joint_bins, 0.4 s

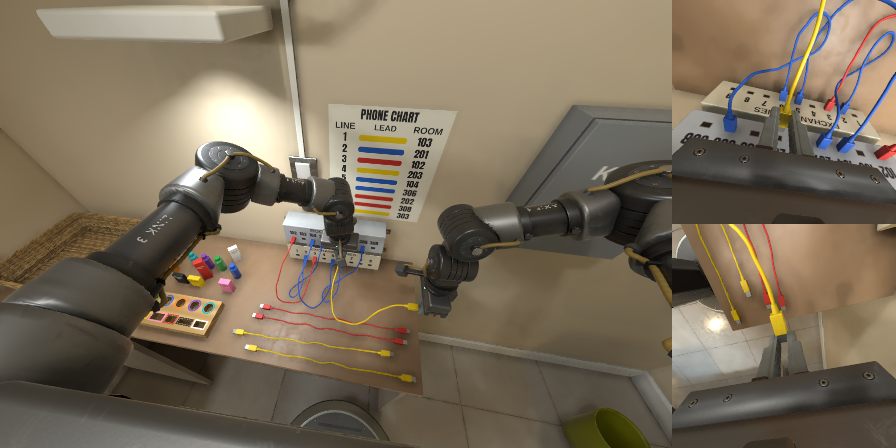R joints 93 26 -115 121 -68 -10 95, 415 -189 987, 0 -1 -100, 100 -5 0, 10. L joints 89 3 -117 78 -60 -9 -16, 588 51 955, 23 -2 -97, 5 100 -1, 14. Torso joints 872. Base. Camera 130 10 1570, 69 9 -72, 12 -99 0

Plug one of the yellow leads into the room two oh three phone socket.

128 128 128 128 128 128 128 1 127 126 127 117 130 135 120 0 128 128 128 128
